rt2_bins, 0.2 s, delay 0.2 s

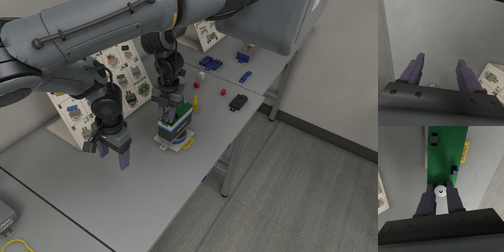R 244 57 145, 0 0 -100, -96 -29 0, 24. L 243 312 173, 0 0 -100, 100 0 0, 65. Base. Camera -190 706 858, 34 -64 -69, -84 -54 8

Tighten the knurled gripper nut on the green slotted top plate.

0 128 128 128 128 128 38 210 128 128 128 128 128 128 79 128 128 128
